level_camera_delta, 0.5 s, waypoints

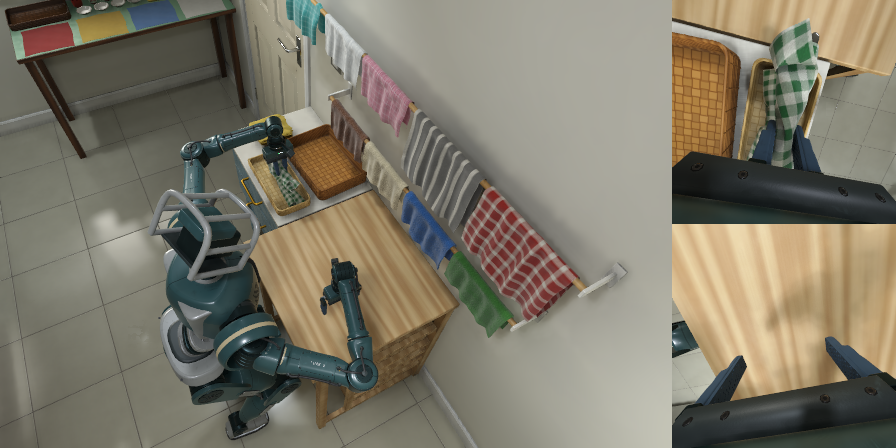R 61 1419 695, -1 100 -1, 88 1 48, 110. L -170 1357 1236, 8 99 -12, -88 1 -48, 22. Base. Camera 1510, 3 81 59, 100 -3 0

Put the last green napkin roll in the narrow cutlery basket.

L465537540500500500498 B500500500
